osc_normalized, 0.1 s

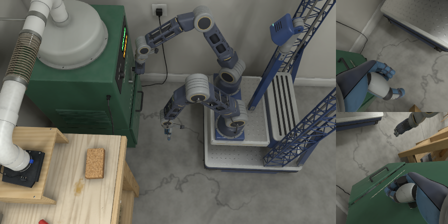R 721 -144 484, 26 -49 -83, 0 86 -50, 0, tips 12 42 102, 19 43 105, 3 43 104, -10 40 102. L 540 184 294, 0 57 -82, 0 82 57, 40, tips 12 -13 105, 17 -66 105, 3 -66 105, -10 -66 102. Camera 510 766 1818, 3 -43 -90, -100 -4 -1

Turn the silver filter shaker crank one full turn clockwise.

[0.002, -0.041, -0.089, 0.000, 0.000, 0.000, 1.00, -0.010, -0.040, 0.039, -0.001, 0.021, 0.021, 0.003, 0.008, 0.013, 0.000, -0.010, 0.000, 0.000, 0.000, 0.000, 0.000, 0.000, 0.000, 0.00, 0.000, 0.000, 0.000, 0.000, 0.000, 0.000, 0.000, 0.000, 0.000, 0.000, 0.000, 0.000]
